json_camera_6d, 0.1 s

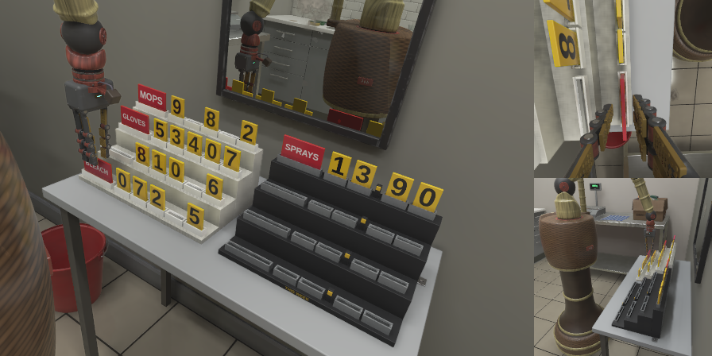R -419 -63 898, -13 86 49, -51 37 -78, 30. Base. Camera 1272, 13 -86 -49
{"arm": {"position": [-0.419, -0.063, 0.898], "rotation": [0.852, 0.353, -0.386, -0.506, 0.371, -0.779], "gripper": 0.030}, "base": [0.000, 0.000, 0.000]}

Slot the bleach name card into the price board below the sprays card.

{"arm": {"position": [-0.420, -0.048, 0.906], "rotation": [0.852, 0.355, -0.383, -0.505, 0.369, -0.780], "gripper": 0.018}, "base": [0.000, 0.000, 0.000]}
